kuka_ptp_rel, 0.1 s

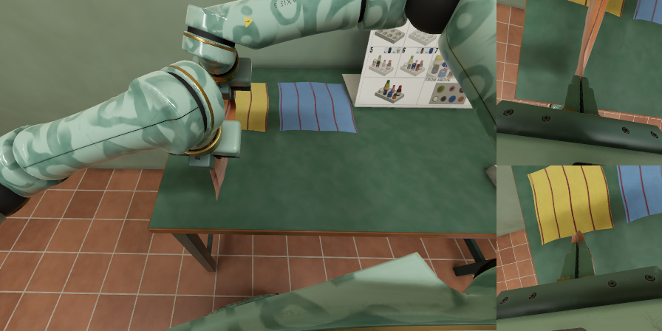R joints 111 18 -110 94 -136 91 -109, 585 -87 984, 47 -16 -87, -31 -95 0, 2. L joints 78 11 -73 120 102 -135 127, 417 -23 985, 40 -14 -91, -31 -95 0, 2. Torso joints 302. Base. Head -15 56. Camera 149 -18 1326, 54 -14 -83, -26 -97 0

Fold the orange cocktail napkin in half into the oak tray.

R: PTP_REL {A1 0.95, A2 0.20, A3 0.33, A4 -1.87, A5 1.25, A6 0.54, A7 -1.76}
R: GRIP(0.9)
L: PTP_REL {A1 0.99, A2 -0.68, A3 1.69, A4 -2.08, A5 1.24, A6 -0.09, A7 -2.68}
L: GRIP(0.0)
